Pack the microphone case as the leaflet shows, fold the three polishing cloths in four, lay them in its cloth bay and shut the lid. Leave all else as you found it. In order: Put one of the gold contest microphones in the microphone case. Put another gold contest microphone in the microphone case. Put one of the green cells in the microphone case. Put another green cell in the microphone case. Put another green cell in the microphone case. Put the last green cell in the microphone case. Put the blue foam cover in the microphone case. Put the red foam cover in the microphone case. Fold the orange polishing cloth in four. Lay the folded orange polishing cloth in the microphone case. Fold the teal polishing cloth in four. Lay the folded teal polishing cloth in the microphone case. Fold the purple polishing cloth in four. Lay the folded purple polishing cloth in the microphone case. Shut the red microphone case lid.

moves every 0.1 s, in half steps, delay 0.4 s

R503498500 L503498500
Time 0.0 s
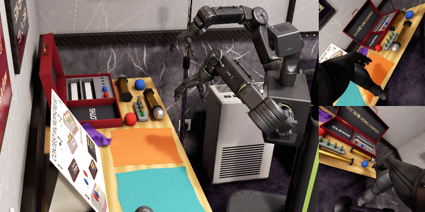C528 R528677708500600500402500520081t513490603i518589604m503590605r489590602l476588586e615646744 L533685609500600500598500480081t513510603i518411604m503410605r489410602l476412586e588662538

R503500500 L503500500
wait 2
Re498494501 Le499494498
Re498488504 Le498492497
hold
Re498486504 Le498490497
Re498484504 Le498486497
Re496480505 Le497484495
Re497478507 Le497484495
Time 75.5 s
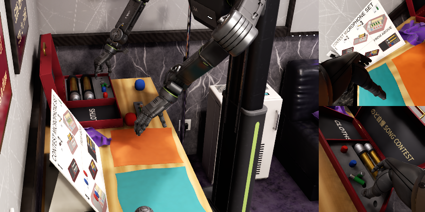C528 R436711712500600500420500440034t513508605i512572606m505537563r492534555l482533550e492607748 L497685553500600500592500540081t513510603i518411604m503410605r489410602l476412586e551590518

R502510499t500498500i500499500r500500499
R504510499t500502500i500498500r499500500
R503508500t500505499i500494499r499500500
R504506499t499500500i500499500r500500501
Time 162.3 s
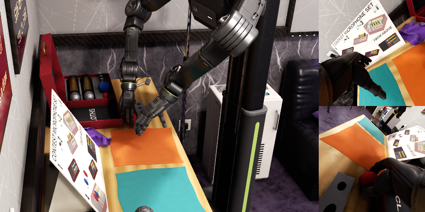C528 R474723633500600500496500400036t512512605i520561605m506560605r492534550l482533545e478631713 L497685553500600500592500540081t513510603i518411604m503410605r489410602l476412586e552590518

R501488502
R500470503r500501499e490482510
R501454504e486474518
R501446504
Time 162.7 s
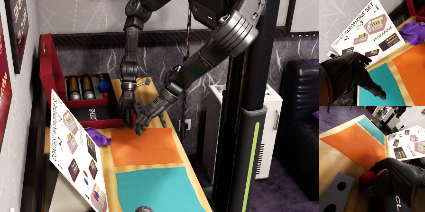C528 R474723633500600500496500400036t513512604i520561605m506560605r492535548l482535544e478631713 L497685553500600500592500540081t513510603i518411604m503410605r489410602l476412586e552590518

R499446508
R493448515
R484456526500508500500t500509499i500495499m499495499
R473468541500522500500
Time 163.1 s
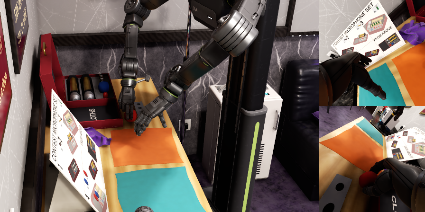C528 R474718633500600500496500400035t513513604i520561605m506560605r492535548l482535543e477629715 L497685553500600500592500540081t513510603i518411604m503410605r489410602l476412586e552590518

R461480559500534500500
R452488574500542500500
R448494582500544500500
R444496584500546500500
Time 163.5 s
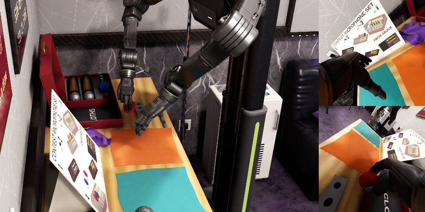C528 R472709636500600500493500400035t513513604i520560605m505560605r492535547l482535543e475624720 L497685553500600500592500540081t513510603i518411604m503410605r489410602l476412586e552590518

R443498585500546500500t501511499i499495500r500501499
R442498583500546500500m500495499
R443496582501546502500t501512498i499494499m500494499
R443496582501546502500
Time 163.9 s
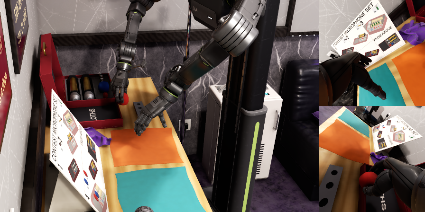C528 R464707649500600500469500405034t513513604i521560605m505559605r492535547l482535543e481622731 L497685553500600500592500540081t513510603i518411604m503410605r489410602l476412586e552590518

R445498581501542502500
R447500577498538501500
R453504565498528501500
R461510552
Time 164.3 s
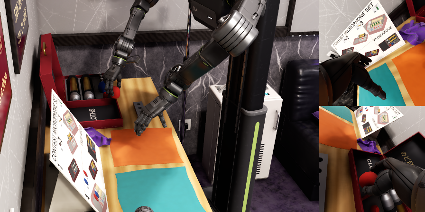C528 R453707664500600500444500417033t513514604i520559605m505559605r492536547l482535543e487619739 L497685553500600500592500540081t513510603i518411604m503410605r489410602l476412586e552590518

R473516534501506502500
R486518518
R495516506
R501508502
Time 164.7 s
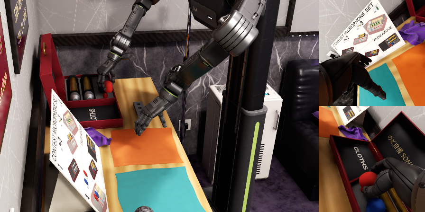C528 R444707677500600499428499431032t513514604i520559605m505559605r492536547l482535543e491617743 L497685553500600500592500540081t513510603i518411604m503410605r489410602l476412586e552590518

hold
hold
hold
R502500499
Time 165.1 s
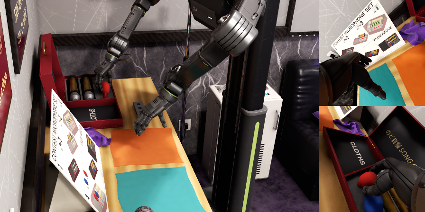C528 R441710680500600500427499432032t513514604i520559605m505559605r492536547l482535543e491618743 L497685553500600500592500540081t513510603i518411604m503410605r489410602l476412586e552590518

R502502499
R502502499t499510499m500495498
R502504499
R502504499
R502506499
R503508500
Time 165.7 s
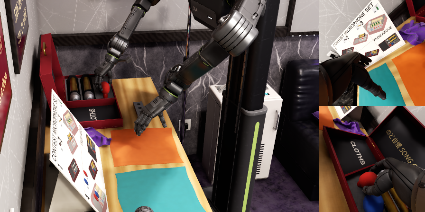C528 R441711680500600500427499432032t513515604i520559605m505558605r492536547l482535543e491618742 L497685553500600500592500540081t513510603i518411604m503410605r489410602l476412586e552590518

R503508500
R503508500t501511498
R502508499
R502510499
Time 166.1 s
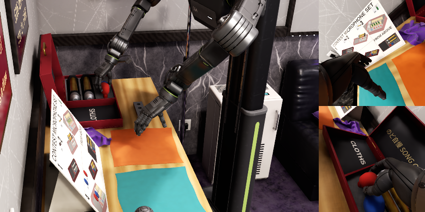C528 R441712680500600500427499432032t512514604i520558605m505558605r492536547l482535543e491619742 L497685553500600500592500540081t513510603i518411604m503410605r489410602l476412586e552590518

R500510500
hold
hold
hold
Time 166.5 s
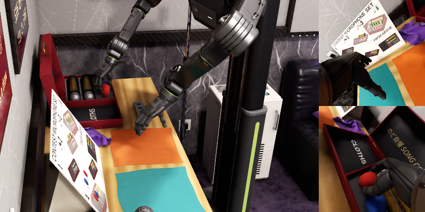C528 R441713680500600500427499432032t512514604i520558605m505558605r492536547l482535543e491620741 L497685553500600500592500540081t513510603i518411604m503410605r489410602l476412586e552590518

R503502500
R503506500
R503508500
R503510500
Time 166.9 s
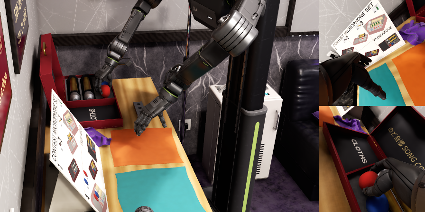C528 R441714680500600500427500432035t512512604i520559605m505560605r492536547l482535543e491621741 L497685553500600500592500540081t513510603i518411604m503410605r489410602l476412586e552590518

R503510500
R501508502
R501504502t502515498i498494499
R501502502
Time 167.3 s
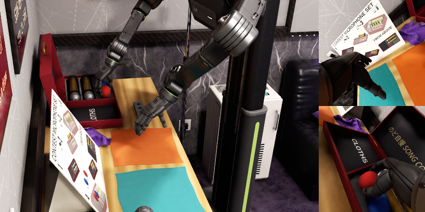C528 R441716680500600500427499432037t512511604i521560605m505561605r492536547l482535543e491621740 L497685553500600500592500540081t513510603i518411604m503410605r489410602l476412586e552590518

hold
hold
hold
hold
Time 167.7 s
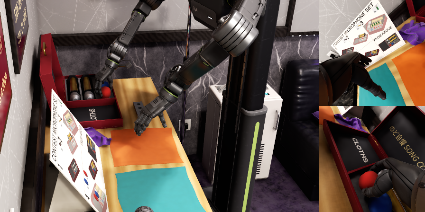C528 R441717680499600500427499432040t513509604i521561606m505561605r492536547l482535543e491622740 L497685553500600500592500540081t513510603i518411604m503410605r489410602l476412586e552590518

Rt500509499i499496499m500496499
Rt499500500i500499500m500499500
Rt500499500i500501500m500501500
Rt500499500i500502500m500502500
Rt500499500i500503500m500502500
Rt500498500i500503500m500503500
Rt500493500i499511500m500510500r500499503l500500501
Rt500495500m500510500l501498503
Rt499499500r500498506l500498504
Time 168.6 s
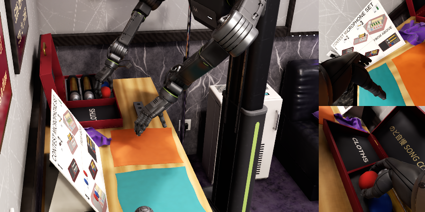C528 R441717680499600500427499432045t513506604i521564606m505564605r492536547l482535543e491622740 L497685553500600500592500540081t513510603i518411604m503410605r489410602l476412586e552590518

Rt499503500r500500504l500499502
Rl500500501
Rr500500502l500500501
R503492500t500500501m500501500
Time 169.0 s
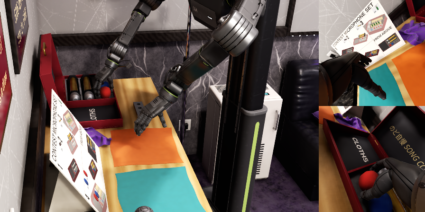C528 R441717680499600500427499432060t513501604i520574606m505573606r492535549l482534545e491623740 L497685553500600500592500540081t513510603i518411604m503410605r489410602l476412586e552590518

R504480502t500499500l500500501
R505468504i500501500m500502500r500499502l501500503
R505460504
R507458500t500499500i500501500l500500501
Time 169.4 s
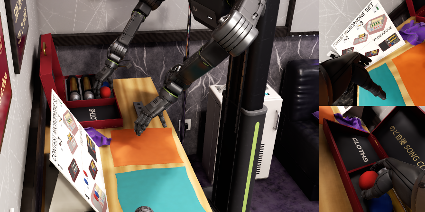C528 R441717680500600500427499432059t512504604i520575606m505575605r492535553l482533547e491623740 L497685553500600500592500540081t513510603i518411604m503410605r489410602l476412586e552590518

R509460499
R514462492l500499500
R518464487l500500501
R522464482
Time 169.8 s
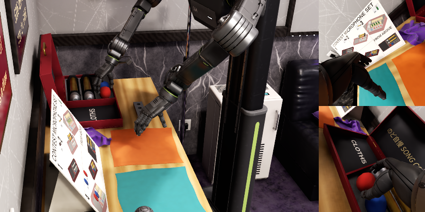C528 R442712680499600500427499432061t512503604i520576606m505576605r492534555l482533550e491620742 L497685553500600500592500540081t513510603i518411604m503410605r489410602l476412586e552590518

R523464481
R520470483
R513482491
hold
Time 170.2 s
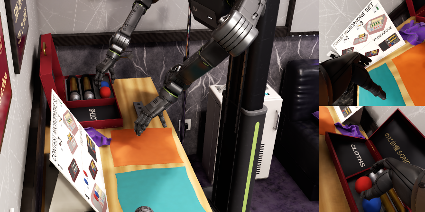C528 R444705679499600500427499432062t512502604i520576606m505576605r492534556l482533550e492616745 L497685553500600500592500540081t513510603i518411604m503410605r489410602l476412586e552590518

hold
hold
hold
Li501500500r500507501l500501501
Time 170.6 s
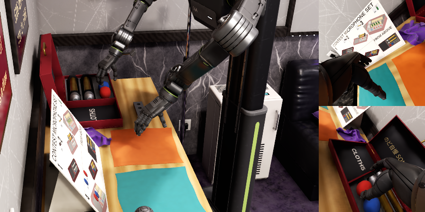C528 R446701676499600500427499432062t512502604i520576606m505576605r492534556l482533551e493614746 L497685553500600500592500540081t513510603i518411604m503410605r489410602l476412586e552590518

Lm501500500r500532497l501517506
Li502500500m502500500r501553476l505544499
Lr502546460l506553476
Lr501523459l504535460
hold
Ll500500485
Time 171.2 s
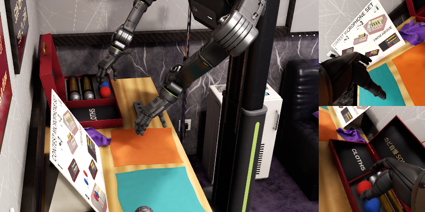C528 R446701676500600500427499432062t512502604i520576606m505576605r492534556l482533551e493613746 L497685553500600500592500540081t513510603i519411604m504410605r490431602l477422590e552590518

Lr500499497l501500498
R517498483500494500500t500502500m500499500l500500499e493500493 L497502507500508500500t500499500i500501500m500501500r500500498l501500498
R547500452500484500500t500507501i500498500m500497500r500500499 L489508515500524500500e498508501
R573500423500474500500t500501500i500501500m500499500r499500500 L480512524500536500500i500503501e501518502
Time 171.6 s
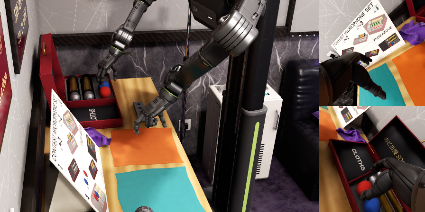C528 R446701676500600500427499432062t512502604i520576606m505576605r492534556l482533551e493613746 L497685553500600500592500540081t513511603i520411604m505410605r491466558l482467553e552590518

R587502411500468500500t500505500i500498500m500497500r500500499 L475516527500544500500t500498501i500501501m500502500l500500499e500522503
R589500407500468500500t500498500i500499500m501500500r500500501 L474514529501546502500t500496501i500503501m500501500e493518505
R590500406500468500500t500502500m500498500r500501500 L474514529501546502500t500497501m500503500e493518505
R589500407499468498500t500498500i500499500m501500500 L474514529501544502500t500497501i500503500m500504500e487516507
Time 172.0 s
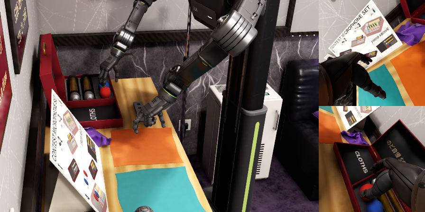C528 R451701671500600500431499428057t512505605i520575606m505575605r492534555l482533550e492614745 L495686555500600500595500532081t513509603i520412604m505411605r491466556l482467551e551590518

R589502407499466498500 L474516529500544500500t500491502l500500499e484520509
R589502407499466498500t500499500i500501500m500499500 L475516530500546500500t500497500i500496499l500499500e481514508
R589500407500466500500t500505500i500499500m500497500r500500499 L473514531501546502500i501498498m500503500l501500500e474512511
R589500407500468500500t500501500m500499500r500499500 L474514529501546502500t500500499m500504500e468506513
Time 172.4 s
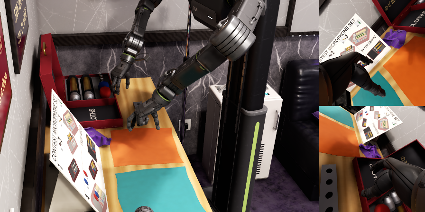C528 R465701655499600500446500416056t512506605i520575606m505573605r492534555l482533550e491621740 L491689560500600500600500505078t513506604i519418606m505413605r491466555l482467550e550594519

R589500407500468500500t500501500i500499500m500499500 L472514530501546502500i500501499e463506517
R589502407500468500500t500506500i500497500m500496500r500500499l501500499 L472516530500544500500i500502500m500501500e453502521
R590502409499466498500t500499500i500501500m500499500r500500501l501500500 L473516531500544500500t500491501i500505501m500505500r500500499l500500499
R589500407499466498500t500504500i500498500m500497500r500501500 L473516531500544500500t500499500i500502500m500502500r501500500l499500500
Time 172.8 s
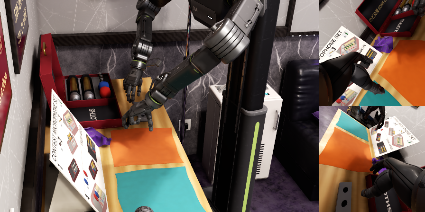C528 R480702638500600500464500407053t512507605i520574606m506572605r492534555l482533550e489629731 L486692565500600500597500478072t513502605i520418606m505417605r491466555l482467550e547596520

R589500407499468498500t500498500m500502500r500500501l500500501 L473514531500546500500t500496500i500502500m500502500l500499500
R585504412500468500500i500501500m499500500 L474514529500546500500t500489500i500506500m500506500r500500499l500499499
R575508419500470500500i500498500m500501500 L474514529500546500500t500499500i500503500m500502500r500500501l501500500
R562516431500474500500i500501500m500499500 L474514529500544500500i500500499
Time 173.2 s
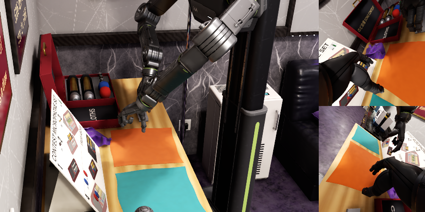C528 R496702621500600500483500401050t512509605i520573606m506570606r492534555l482533549e488638718 L481695570500600500588500452063t513498605i520421606m505422605r491466555l482467550e539597524

R547526445500480500500t500505499i500498499m500497499r500500499l500500499 L473514531500544500500t500496499i500502500m500504500r500499500
R535534456497484500500t500500499i500499500m500498500r499500500l500499500 L473514531500546500500t500502499i500501500m500502500r499500500
R528538463497486500500i500501500m500499500r499500500l500499500 L474514533500546500500t500498500i500504500m500503500
R519532472497488500500t500504500i500497500m500497500r500500499l501500500 L473516531500546500500t500489499i499509500m500508499r500500498l500500498e458524552
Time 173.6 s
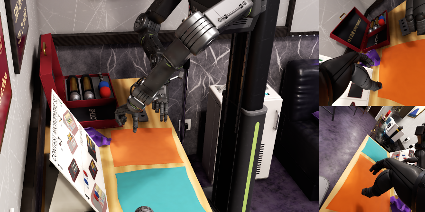C528 R509703605500600500502500400050t512508605i520572606m505570606r492534556l482533550e488645701 L476698575500600500571500429055t513493605i520425606m505425605r492466555l482467550e528595531

R511518485500492500500t500501500i500498500m500499500r501500500 L475518530500544500500t500499500i500499500m500501500r501500500l499500500e466534549
Rt500504500i500499500m500498500 L475524527498540501500t500492499i500503500m500505500r500500499l500500499e474548546
R502500499t500499500i500498500m500501500 L477532526498534501500t500504500i501500500m500499501r500500501l500500501e481556546
L477538523498530501500t500501500i500503500m500501500e488562548
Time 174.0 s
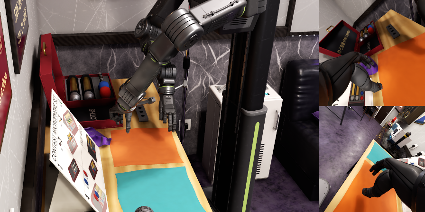C528 R515709598500600500512500401048t512510604i520571605m505568605r491534555l482532550e490648690 L471701580500600500551500414053t513493605i520427605m505428605r491466555l482467550e518596540

L481544521500526500500e493570552
Re495494496 L486536515500520500500e496560547
L494522509
hold
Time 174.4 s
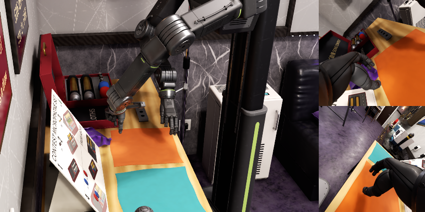C528 R516711596500600500515500401043t512512604i520568605m505567605r492534555l483533550e490648687 L466706585500600500526500403043t513487604i520431606m505432605r492466555l482467549e513602548

hold
L501498502
hold
L502498499 B500500499
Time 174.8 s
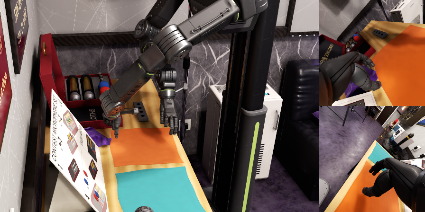C528 R516711596500600500515500401044t512511604i520567605m505567605r492534555l483533550e490647687 L464712588501600500515500401044t513489604i520432606m505432605r492466555l482467550e513612556

R503500500 L503498498 B499501497
R503500498500498500500 L504498492500498500500 B499501493
R505500494500494500500 L507498485501496502500 B498502490
R506498491500492500500 L508498480500494500500 B497502487
R507498490500492500500 L510500476500492500500 B497503484
